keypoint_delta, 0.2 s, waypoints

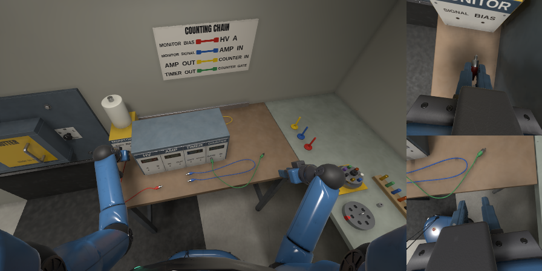R 339 687 342, -14 86 49, 97 1 26, 28. L -405 788 474, -6 89 46, 99 -1 15, 13. Base. Head 0 52. Camera 876, -1 79 62, 100 1 0

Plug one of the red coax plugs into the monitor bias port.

R500500500 L502511529483499500509499503 B500500500 E500500
